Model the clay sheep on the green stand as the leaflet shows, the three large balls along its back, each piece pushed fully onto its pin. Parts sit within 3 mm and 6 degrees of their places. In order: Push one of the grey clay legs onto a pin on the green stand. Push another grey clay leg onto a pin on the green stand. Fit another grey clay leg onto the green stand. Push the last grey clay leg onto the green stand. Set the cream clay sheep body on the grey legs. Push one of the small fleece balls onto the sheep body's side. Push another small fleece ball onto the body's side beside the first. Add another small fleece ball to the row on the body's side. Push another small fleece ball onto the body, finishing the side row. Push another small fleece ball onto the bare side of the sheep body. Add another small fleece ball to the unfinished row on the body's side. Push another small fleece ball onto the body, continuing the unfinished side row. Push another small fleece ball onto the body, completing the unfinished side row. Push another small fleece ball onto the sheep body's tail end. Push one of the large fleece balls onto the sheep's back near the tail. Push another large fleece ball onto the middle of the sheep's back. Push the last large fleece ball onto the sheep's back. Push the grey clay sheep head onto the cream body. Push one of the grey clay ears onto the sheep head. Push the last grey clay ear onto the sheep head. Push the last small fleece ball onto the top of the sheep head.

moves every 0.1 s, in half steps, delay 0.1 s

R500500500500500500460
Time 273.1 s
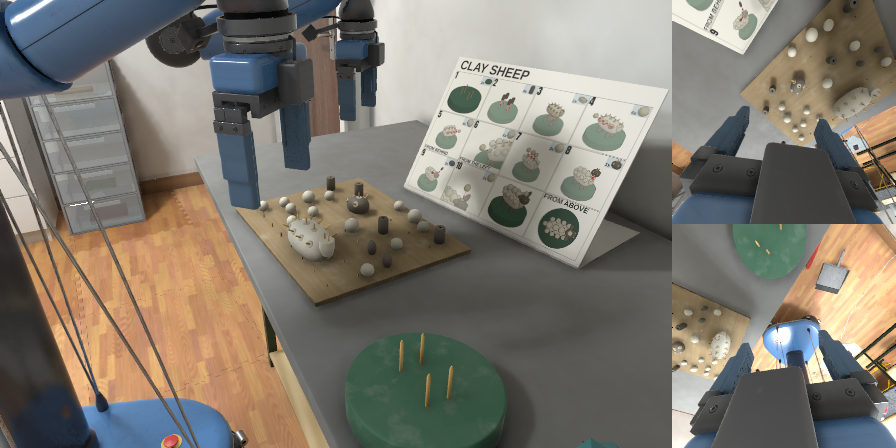C528 R483551369500600500460500408094e407517366 L509564484500600500460500408094e433525469

R500500494500500498460 L491504491
R501502482500500496460 L479510479
R492514465500500494500 L462518463
R482528447498500494460 L447524450500500502500
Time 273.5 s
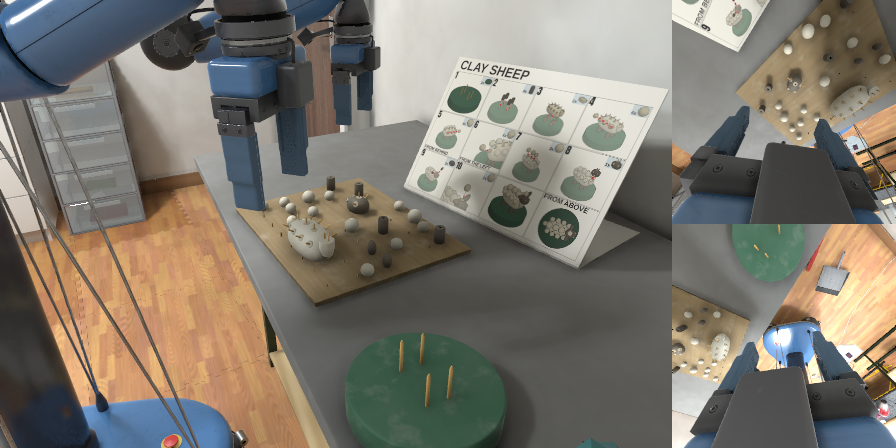C528 R483552365503600500460501408065e405518365 L505566479500600500460500408094e428527468

R474534440498500496466 L432526441
R472532444500500496500 L422526439500500502500
R475526454 L414526440
R480518467 L409522446500500502500
